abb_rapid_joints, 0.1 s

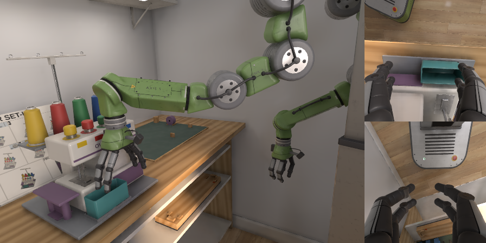R joints -28 -58 67 52 20 -72 -42, 230 -117 687, 0 0 -100, 0 100 0, 40, tips 18 -28 146, 18 28 147, -18 28 147, -18 -28 147. L joints 53 -10 66 44 43 -123 -78, 348 548 901, 1 1 -100, -37 93 1, 126, tips 18 75 146, 18 -75 146, -18 -75 146, -18 75 146. Torso joints 780. Base. Camera -285 776 1236, 78 -57 -27, -60 -80 -7
T_ROB_R: MoveAbsJ [-28.1,-58.3,67.3,52.0,19.8,-71.8,-42.0], vmax, fine, tool0;
T_ROB_R: g_MoveTo 39.8;
T_ROB_R: Set_thumb [18.4,-28.2,146.2];
T_ROB_R: Set_index [18.4,27.6,146.6];
T_ROB_R: Set_middle [-18.4,27.6,146.6];
T_ROB_R: Set_ring [-18.4,-27.6,146.6];
T_ROB_L: MoveAbsJ [52.5,-9.9,65.6,44.3,42.8,-123.3,-78.0], vmax, fine, tool0;
T_ROB_L: g_MoveTo 126.1;
T_ROB_L: Set_thumb [18.3,75.3,145.8];
T_ROB_L: Set_index [18.4,-74.8,146.1];
T_ROB_L: Set_middle [-18.4,-75.2,145.9];
T_ROB_L: Set_ring [-18.4,75.0,145.9];
Set_torso [780.2];
Set_base [0.0,0.0,0.0];

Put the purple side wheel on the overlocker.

T_ROB_R: MoveAbsJ [-28.2,-58.3,67.4,52.0,19.8,-71.9,-41.9], vmax, fine, tool0;
T_ROB_R: g_MoveTo 39.9;
T_ROB_R: Set_index [18.4,27.9,146.6];
T_ROB_R: Set_middle [-18.4,27.9,146.6];
T_ROB_R: Set_ring [-18.4,-27.9,146.6];
T_ROB_L: MoveAbsJ [47.1,-22.4,75.5,48.3,44.6,-126.6,-62.1], vmax, fine, tool0;
T_ROB_L: Set_thumb [18.3,75.5,145.8];
T_ROB_L: Set_index [18.4,-74.7,146.3];
T_ROB_L: Set_middle [-18.4,-74.4,146.0];
T_ROB_L: Set_ring [-18.4,75.0,145.8];
